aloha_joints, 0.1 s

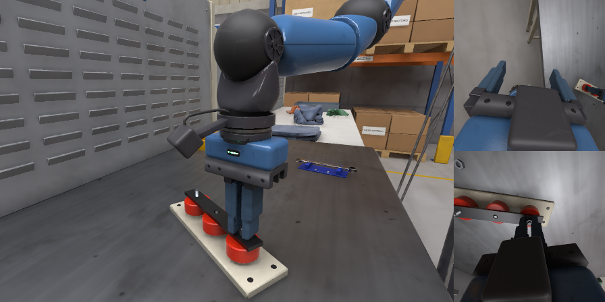R joints -26 44 40 0 -84 171, 612 41 62, 0 0 -100, -57 82 0, 12. L joints 28 8 137 0 -115 5, 444 407 283, 45 24 -86, 53 -85 4, 94. Torso joints 785. Base. Camera 722 308 248, -29 -91 -28, -95 31 0
[0.483, 0.143, 2.398, -0.005, -2.011, 0.084, 1.00, -0.449, 0.768, 0.704, 0.002, -1.473, 2.980, 0.13, 0.785, 0.000, 0.000, 0.000]

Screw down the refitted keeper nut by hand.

[0.483, 0.143, 2.398, -0.005, -2.011, 0.084, 1.00, -0.449, 0.769, 0.703, 0.002, -1.474, 2.980, 0.24, 0.785, 0.000, 0.000, 0.000]
